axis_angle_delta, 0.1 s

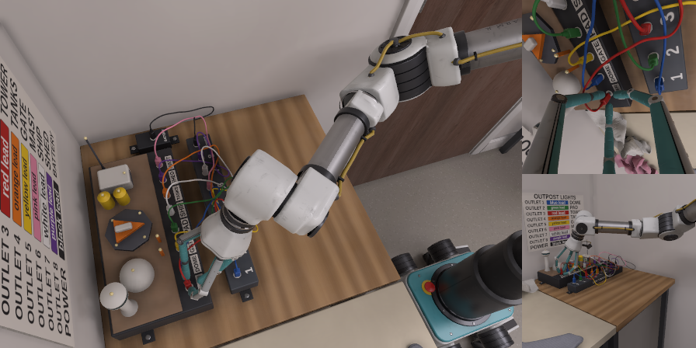R 783 -169 78, 46 11 -88, -55 81 -19, 18, tips 0 -16 199, 13 8 199, -14 8 200. Base. Camera 756 39 802, -20 -47 -86, -95 32 5

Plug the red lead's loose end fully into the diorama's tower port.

position: 0.4 0.1 1.1; rotation: -0.94 -0.10 -0.33 3.0; gripper: 1.9; thumb: 0.0 0.0 0.0; index: 0.0 0.0 0.0; middle: -0.1 -0.1 0.0
